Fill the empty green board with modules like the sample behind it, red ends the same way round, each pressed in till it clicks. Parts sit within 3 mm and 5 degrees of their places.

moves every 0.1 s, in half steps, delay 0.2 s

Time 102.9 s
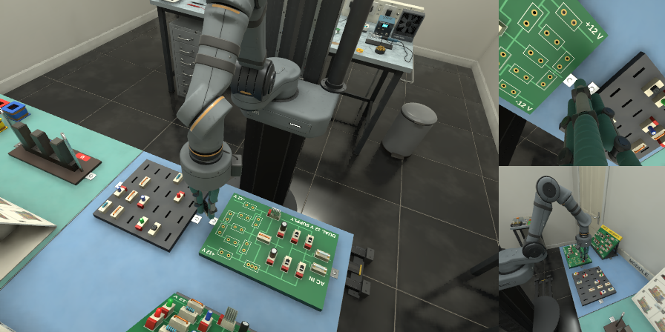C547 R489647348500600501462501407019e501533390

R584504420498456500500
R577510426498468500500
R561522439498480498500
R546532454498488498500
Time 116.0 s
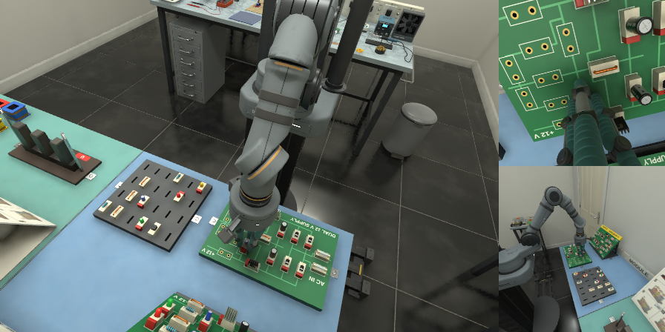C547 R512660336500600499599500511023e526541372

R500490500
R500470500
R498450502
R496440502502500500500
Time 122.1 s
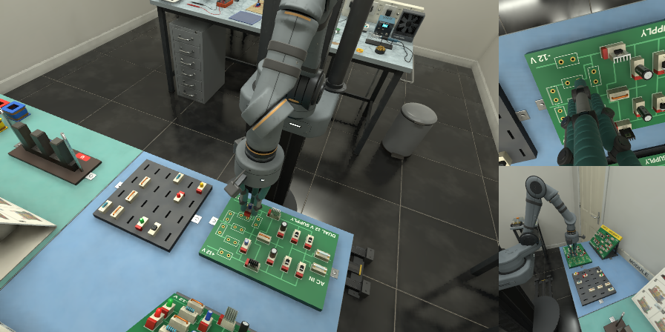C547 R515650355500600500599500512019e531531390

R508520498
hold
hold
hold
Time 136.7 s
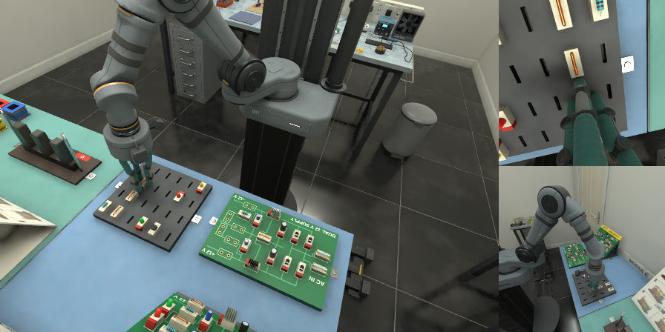C547 R438660379500600500401500488021e468540401

hold
hold
hold
hold
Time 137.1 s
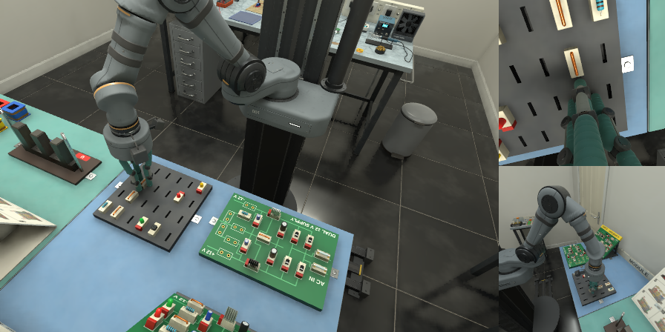C547 R438660379500600500401500488019e468540401

R500482500
R504462500
R516448497500504500500
R534446494502508500500
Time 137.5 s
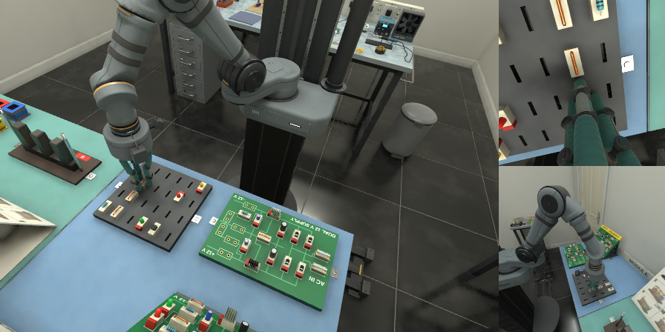C547 R438659379500600500401500488019e469540401

R570458489502520500500
R601474483500536500500
R619488480500560500500
R623496480502580498500
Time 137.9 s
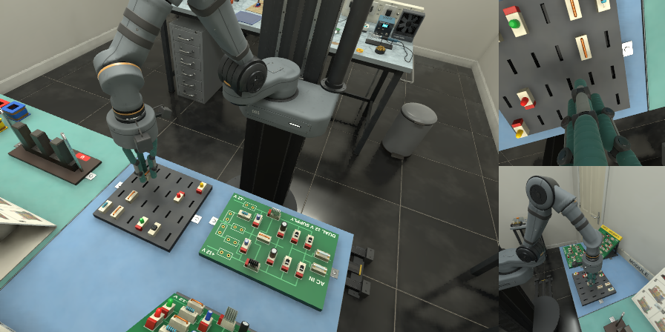C547 R446649378499600500400499496019e479533404

R617502480502592498500
R609502481500598498500
R609500483500600498500
R613500483500598498500
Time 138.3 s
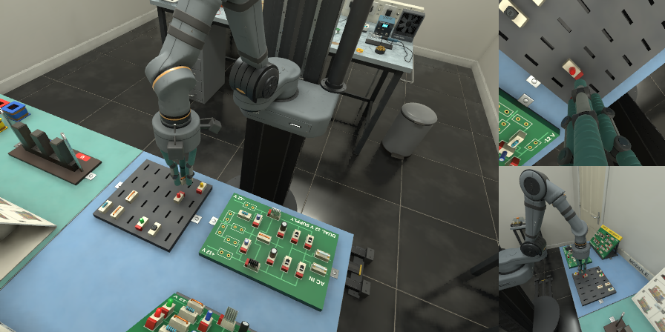C547 R471647373499600500412499548019e498529402

R617504480500586500500
R613508481500568500500
R595520485500544498500
R572532489500528498500
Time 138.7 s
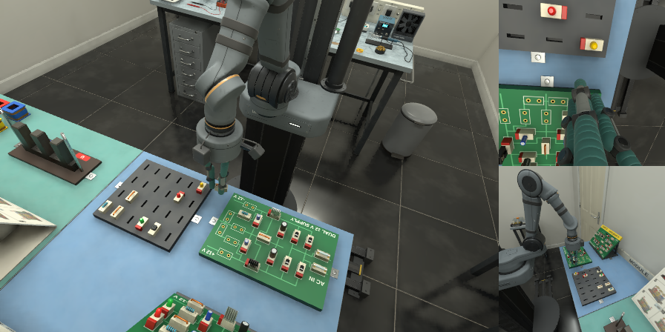C547 R495648369499600500464500593019e516527400

R544538492500516498500
R524534495
R510520500498502500500
R502506500498502500500
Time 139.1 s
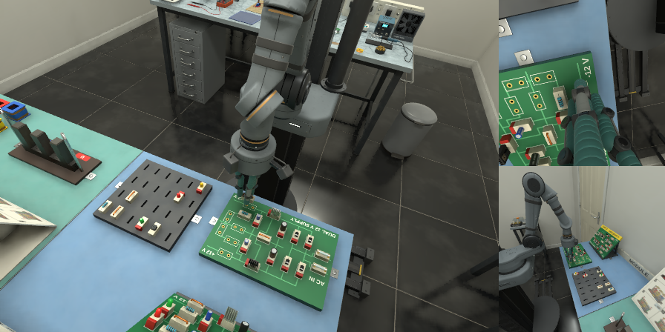C547 R512654367500600501487499599019e524529393

hold
hold
hold
hold
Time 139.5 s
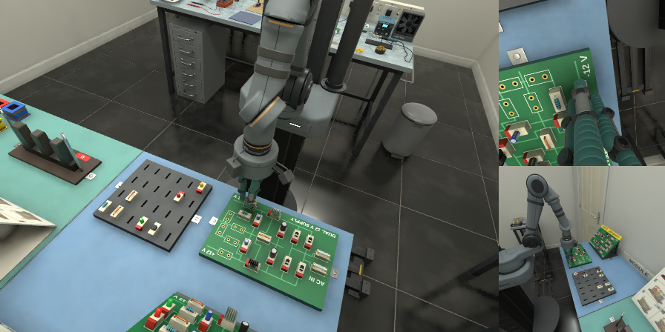C547 R513656366500600500489500599019e524530391

R500502500
R500506500e506504492
R500512500e505508488
R500516500
R500518500
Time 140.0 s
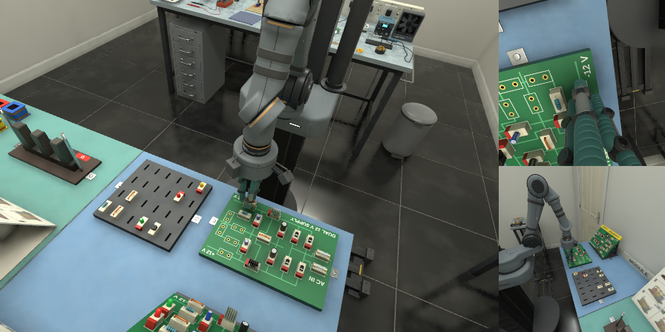C547 R513657366500600500489500599019e524530390

R500522500
R500524500
R500528500
R500526500e497518478
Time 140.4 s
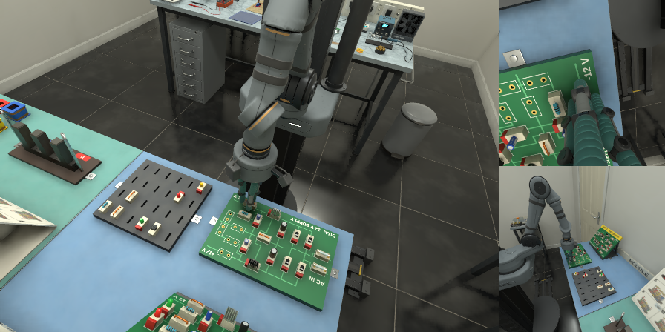C547 R513659366500600499488501599019e524531388

Re501516484
R500512500
R500502500
R500498500e510502504
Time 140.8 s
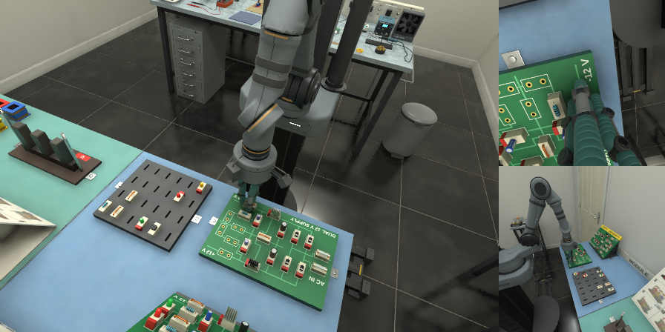C547 R513660366500600499489501599019e524532387

hold
hold
hold
R500498500500500500510
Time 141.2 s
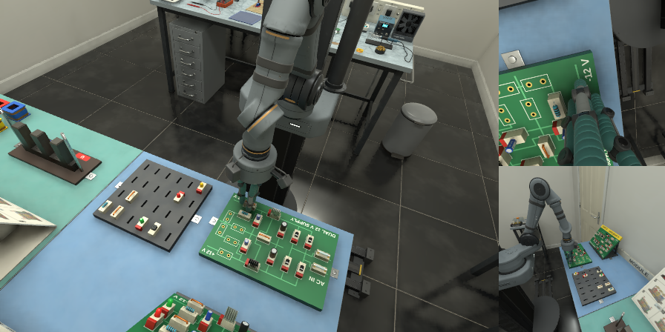C547 R513660366500600500488500599019e525532388

R500498500500500500507
hold
hold
R500490500
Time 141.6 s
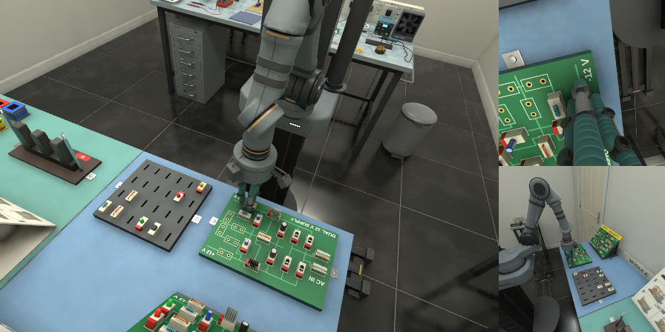C547 R513660366500600500488500599023e526532388

R500470500
R486454499500496500500e524484539
R464448500502490500500e514488537
R436458501502480500500
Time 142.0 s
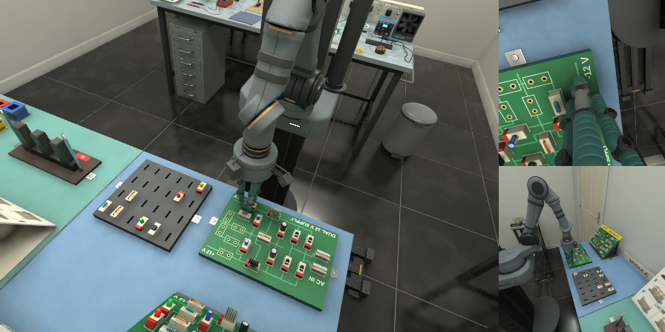C547 R513657366500600500488500599026e527531390

R406474498500468500500
R386488497500448500500
R380496500500428500500
R384500499500414500500
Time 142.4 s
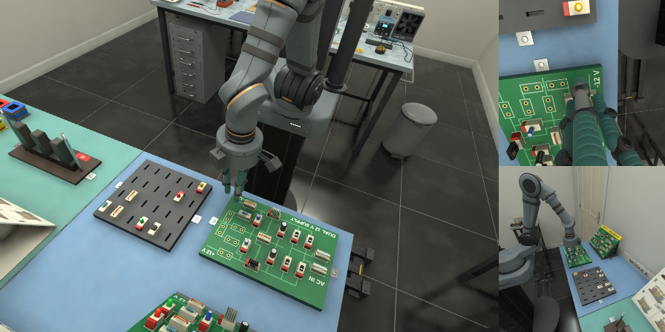C547 R500648366500600500474500597026e524529396

R392500499500408500500
R394500499500404502500
R392500499498404502500
R388500499498412500500
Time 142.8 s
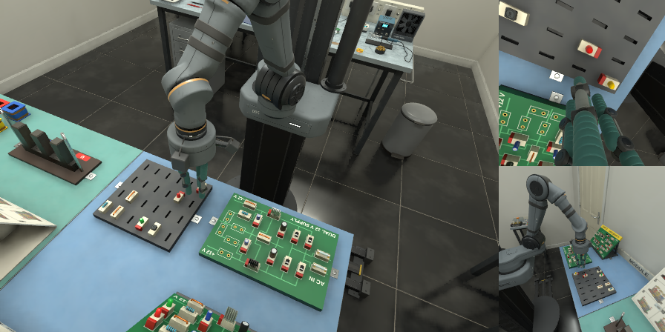C547 R476647366501600500425500566026e506531394

R384502499500426500500
R392502499500446502500
R406504498498464502500
R426508499498478502500
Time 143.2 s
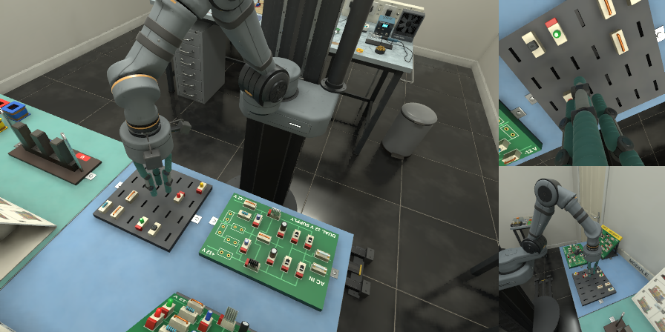C547 R451647366501600501400501508026e487536394

R444514499498488500500
R464512500
R484506499500498502500
hold
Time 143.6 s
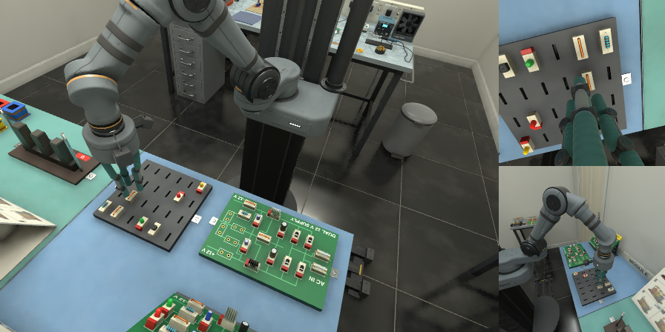C547 R435649366501600500401501489026e474542393

hold
hold
R498516502
R500532502498502500500
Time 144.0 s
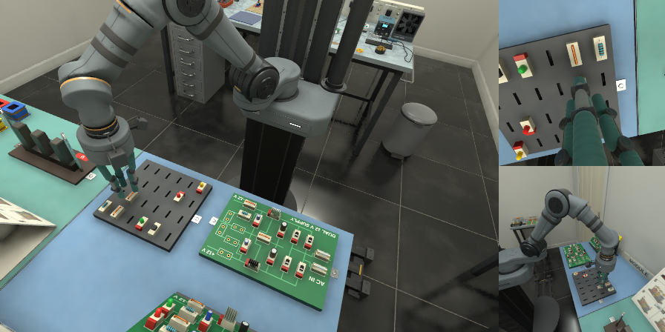C547 R433650366500600501401500487026e473543393

R500542500
R500542500500500500500
R500532500
R500520500
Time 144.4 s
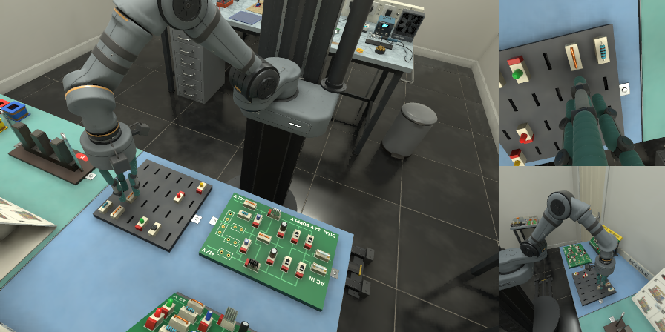C547 R433656366500600500401500488026e471545392

hold
hold
hold
R500500500500500500474
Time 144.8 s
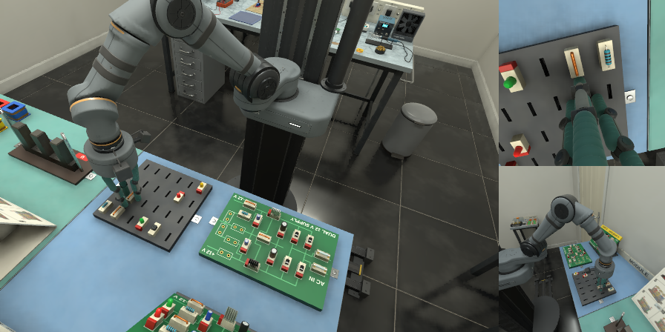C547 R433661366500600500401500488026e469547391

hold
hold
hold
hold
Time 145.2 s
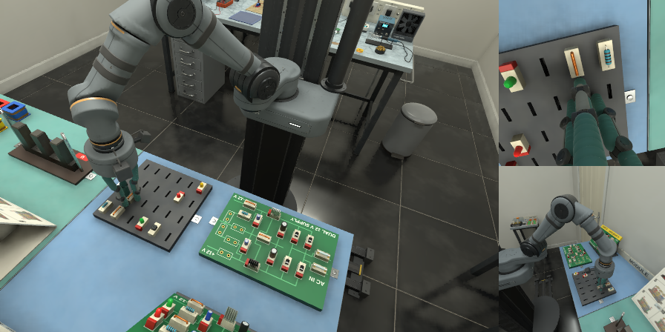C547 R433661366500600500401500488021e469547391

hold
hold
hold
hold
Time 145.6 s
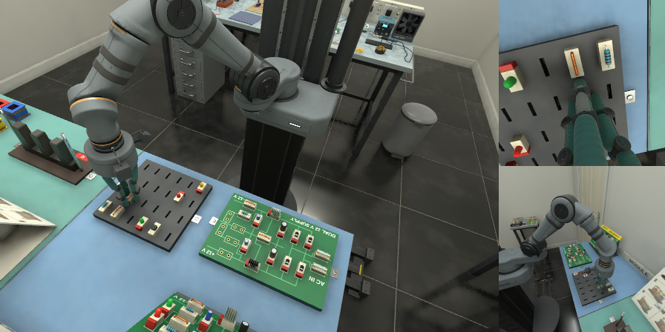C547 R433661366500600500401500488019e469547391

hold
R500482500
R502464500
R514454497500502500500
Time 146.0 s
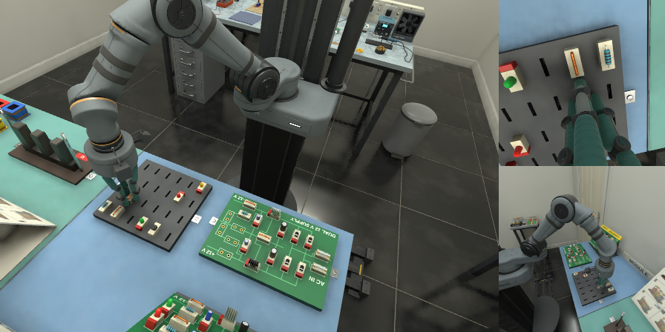C547 R433661366500600500401500488019e469547391

R534456492500506500500
R567470483500518500500
R597486475502532500500
R615496471502556500500
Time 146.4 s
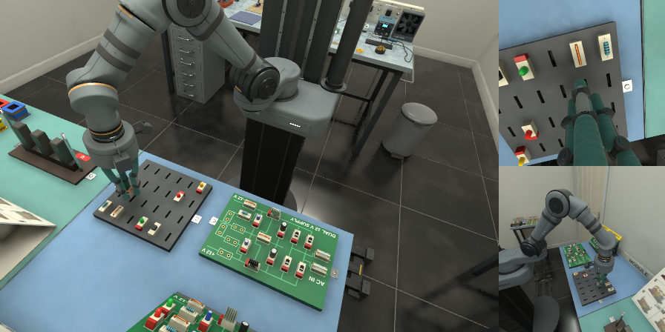C547 R436652366500600499400500490019e475542393

R619498470500578498500
R611500475500592498500
R601500477500598498500
R599500475502600498500
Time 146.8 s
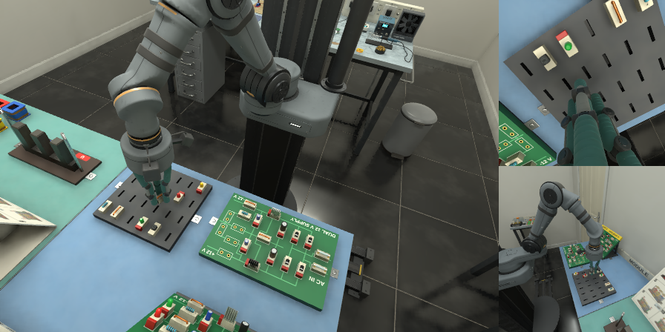C547 R459650360499600500404500529019e492537389

R603500475500598500500
R609502475500588500500
R611504475500572500500
R597510477500550498500
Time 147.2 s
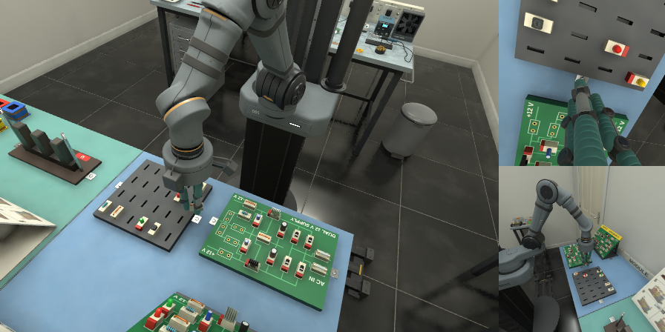C547 R480650354500600500447500585019e508534387

R577518480500530498500
R551526488500516498500
R532528492500508498500
R514518495
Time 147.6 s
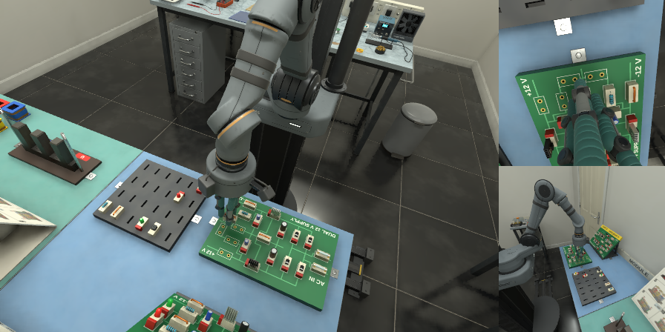C547 R501652349500600500484500599019e521535384

hold
hold
hold
R500504500
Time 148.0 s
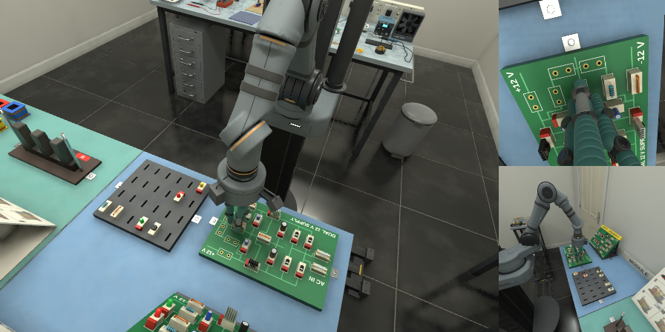C547 R505656348500600500488500599019e523536381

R498508500
R498512502
R500514500
R500518500
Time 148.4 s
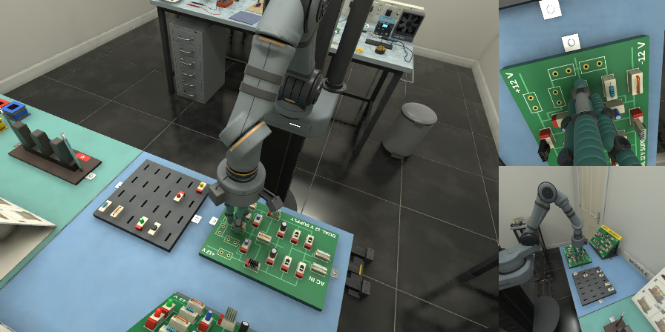C547 R505657348501600500488500599019e522537380

R500522500
R500526500
R500528500
R500530498
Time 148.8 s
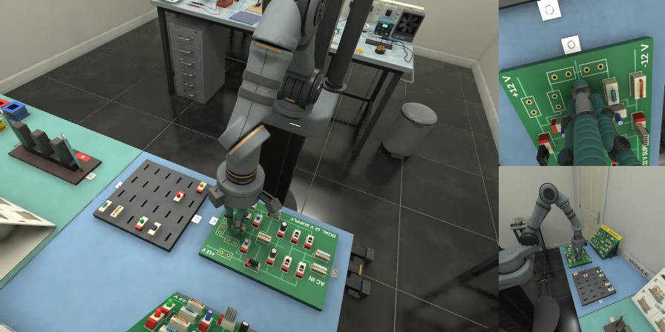C547 R505659349501600500488501599019e521538379

hold
R500512498
R500500498
R500498500
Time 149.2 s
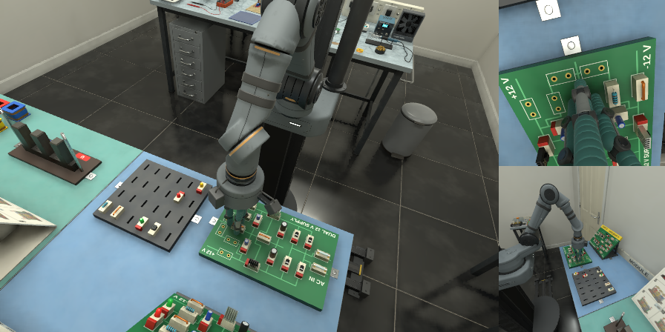C547 R505660349501600499488501599019e521538378

hold
hold
R500498500500500500510
R500498500500500500507
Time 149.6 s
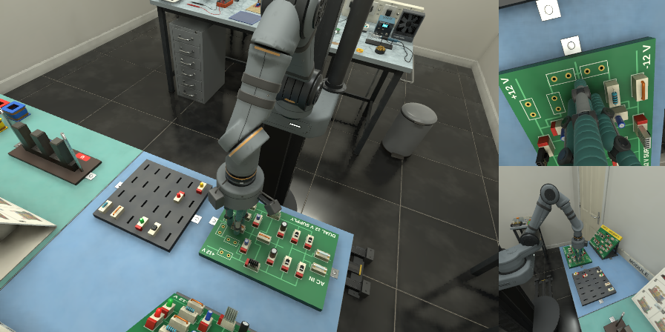C547 R505660349501600500488500599019e521538379

hold
hold
R500488500
R500468500500500502500
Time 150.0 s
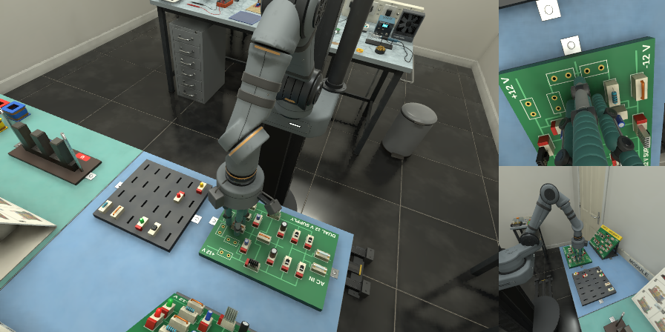C547 R505660349501600500488500599026e521538379

R486452501500498502500
R460448504500492500500e495484530
R426458505500480500500
R398474509502466500500
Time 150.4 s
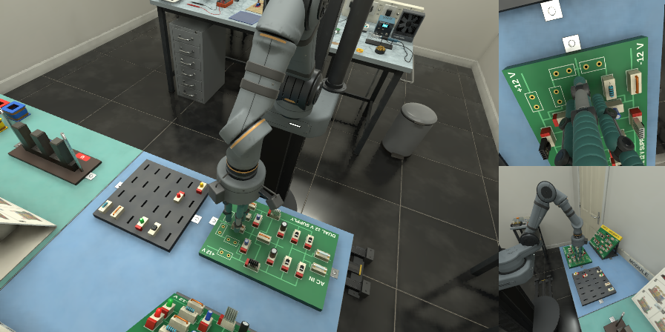C547 R504654349500600500487500599026e523535382

R380488512502448500500
R372498512500430500500
R374500512500414500500
R382500512500406500500
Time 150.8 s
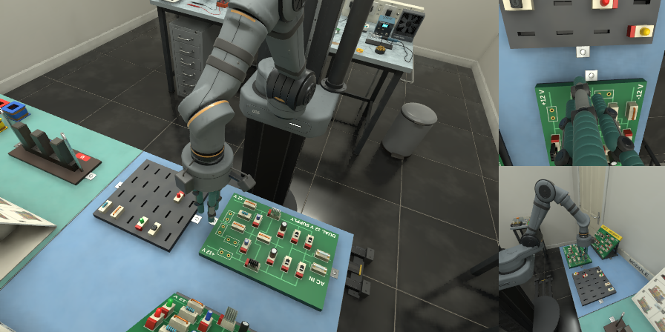C547 R484647350500600500463500593026e512535385

R382502512500402500500
R378502512498402500500
R376500512498412500500
R376500510498428502500
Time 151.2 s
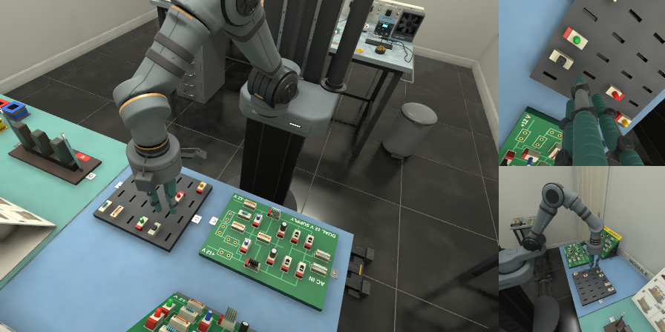C547 R458648353500600501414500550026e492539386

R386502509498446502500
R402504509498466502500
R420508508500480502500
R440512505500488502500
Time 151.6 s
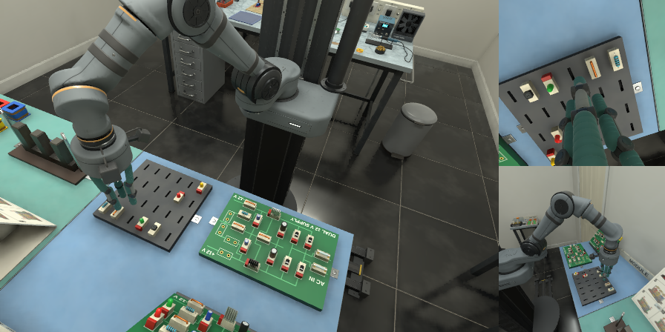C547 R432648356500600500400500499026e473546388

R462512502
R484506501
hold
hold
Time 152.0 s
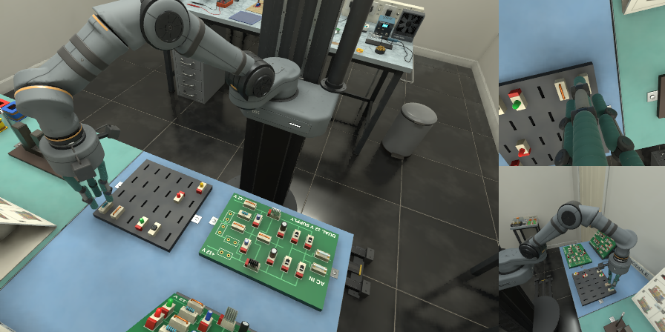C547 R419650357500600501401500488026e463553388

R500500500
R498504500
R498516502
R498530502
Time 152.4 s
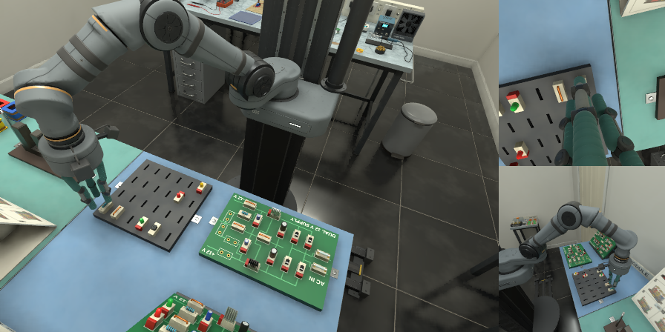C547 R419650357499600500401500488026e463553388

R498540500
R500542500
R500534500
R500520500
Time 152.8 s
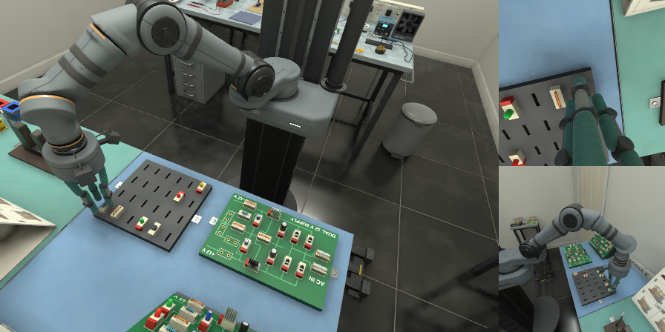C547 R418656357500600500401500488026e462555387

R500508500
hold
hold
R500500500500500500474
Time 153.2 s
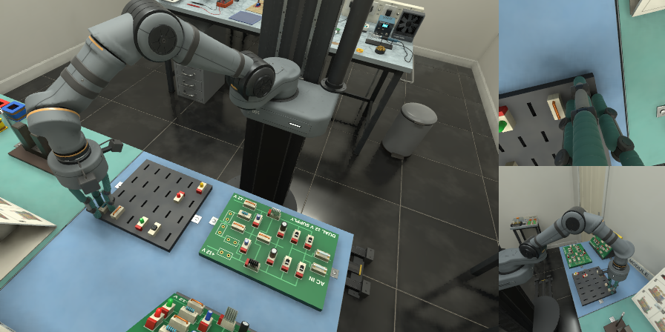C547 R418661357500600500401500488026e461557387

hold
hold
hold
hold
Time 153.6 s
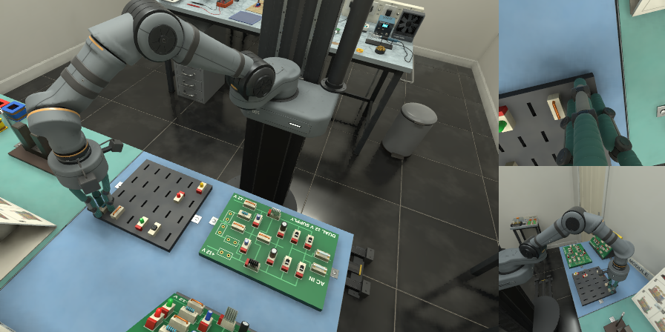C547 R418661357500600500401500488021e461557387

hold
hold
hold
hold
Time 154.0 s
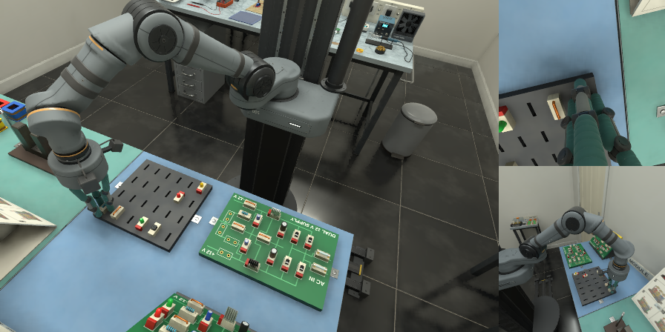C547 R418661357500600500401500488019e461557387

hold
R500482500
R502462500
R508448498
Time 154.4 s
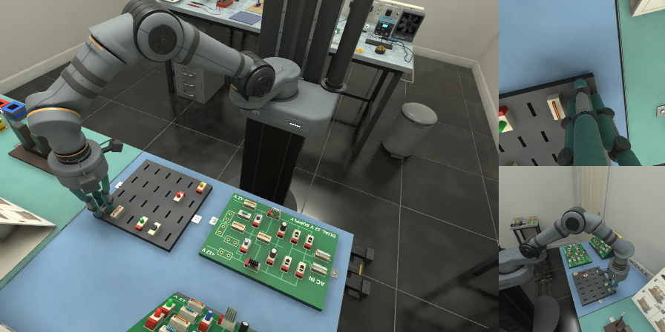C547 R418660358500600500401500488019e461557387

R518446497500504498500
R550458490500510498500
R583474482500520500500
R609486477502536500500
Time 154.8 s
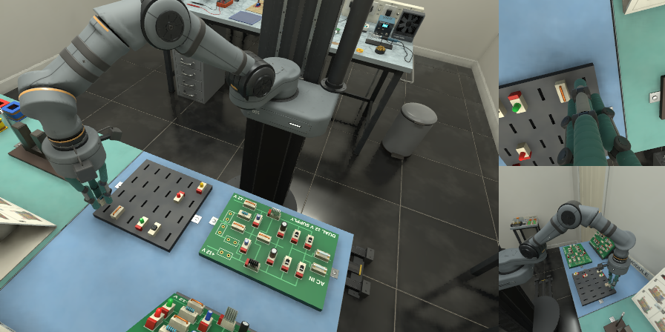C547 R421650357500600500400500491019e464552388

R621494474502552498500
R623500474502570498500
R621502476500586498500
R617500476500594500500
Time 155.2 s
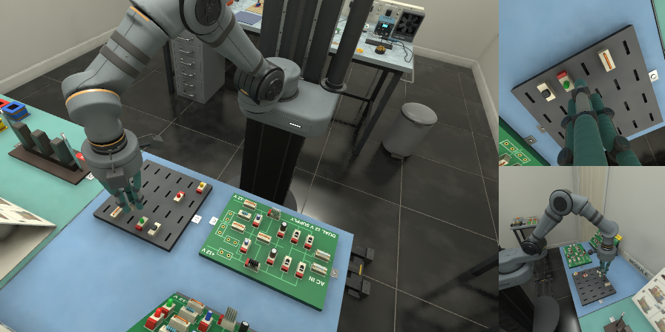C547 R444647352500600500402500521019e480543386

R613500477502596500500
R615500477502594498500
R619500474500588498500
R617502474500570500500
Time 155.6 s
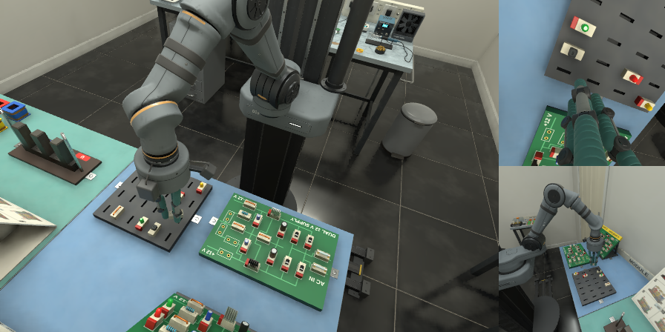C547 R469647346499600500438500578019e498538383

R607508477500552500500
R587522482500534498500e559508485
R565532487500520498500e541514480
R542536492500512498500
